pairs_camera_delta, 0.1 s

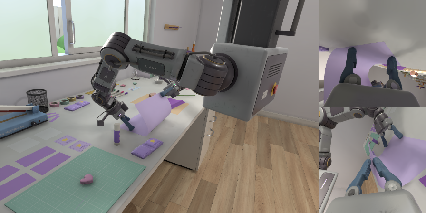R 10 -56 973, -59 41 -70, -58 40 72, 1. L -137 75 911, 54 68 50, -34 -37 87, 72. Base. Camera 421, 9 -93 -36

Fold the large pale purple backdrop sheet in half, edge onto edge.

R: position x=-35 y=+3 z=+19 rotation rx=-1.9 ry=+14.8 rz=-20.9 grip=-1 | L: position x=+0 y=+3 z=+1 rotation rx=-0.1 ry=-0.1 rz=+0.1 grip=-1 | base forward=+0 left=+0 turn_left=+0.0
